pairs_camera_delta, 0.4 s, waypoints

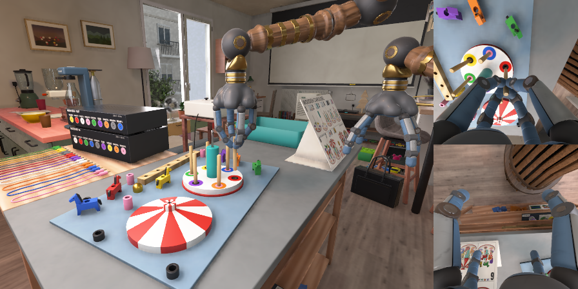R 518 14 715, 1 96 28, -100 1 -3, 195, tips 0 -110 179, 109 0 179, 0 109 179, -109 0 179. L 57 -7 711, 1 96 28, 98 -7 20, 5, tips 0 13 178, 12 0 178, 0 -12 178, -13 0 178. Base. Camera 346, 0 -96 -28

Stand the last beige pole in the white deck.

R: position x=+0 y=+0 z=+0 rotation rx=+0.1 ry=+0.0 rz=+0.1 | L: position x=+0 y=+19 z=+6 rotation rx=+0.1 ry=+0.0 rz=+0.1 grip=-5 thumb thumb_x=+0 thumb_y=-22 thumb_z=-15 index index_x=-33 index_y=-1 index_z=-25 middle middle_x=+0 middle_y=+33 middle_z=-24 ring ring_x=+33 ring_y=+0 ring_z=-25 | base forward=+0 left=+0 turn_left=+0.0
